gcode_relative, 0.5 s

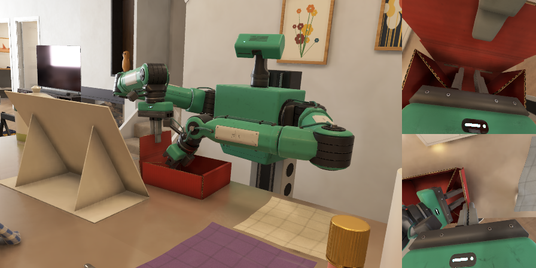R 556 -33 1043, -2 8 -100, 25 -97 -8, 2. L 545 5 938, 15 -57 -81, -97 -25 0, 25. Base. Camera 1220 814 1286, -70 -68 -20, -70 71 6

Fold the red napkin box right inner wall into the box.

T1 G91 G1 X7.4 Y-32.0 Z-10.7 A10.7 B2.8 C0.0 S0.0
T2 G91 G1 X0.2 Y0.1 Z-0.7 A-0.1 B-0.1 C-0.1 S25.5
